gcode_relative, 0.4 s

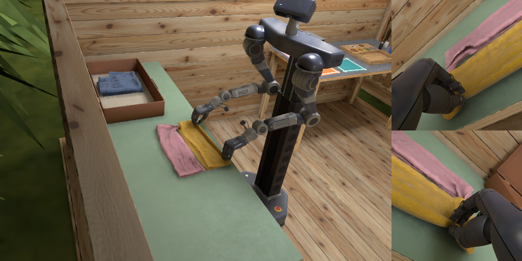R 400 -213 31, 34 -2 -94, 94 -6 34, 1, tips 16 42 123, 22 58 126, 5 59 125, -12 52 122, -28 54 109. L 407 113 32, 34 -2 -94, -94 6 -34, 0, tips 15 -40 125, 21 -56 127, 1 -52 125, -13 -47 122, -28 -49 109. Base. Camera 1305 1208 1165, -44 -69 -58, -87 48 9

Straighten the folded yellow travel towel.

T1 G91 G1 X0.0 Y0.0 Z0.0 A0.0 B0.0 C0.0 S48.2
T1 M100 (thumb) -6.7 -70.1 27.5
T1 M100 (index) 2.7 50.5 12.3
T1 M100 (middle) -1.1 35.7 6.6
T1 M100 (ring) -0.2 30.6 0.4
T1 M100 (little) -0.9 27.5 1.5
T2 G91 G1 X0.0 Y0.0 Z0.0 A0.0 B0.0 C0.0 S45.4
T2 M100 (thumb) -7.1 76.2 30.1
T2 M100 (index) 2.9 -56.5 15.3
T2 M100 (middle) -2.8 -40.5 7.7
T2 M100 (ring) -2.1 -36.3 0.2
T2 M100 (little) -0.5 -33.2 1.0
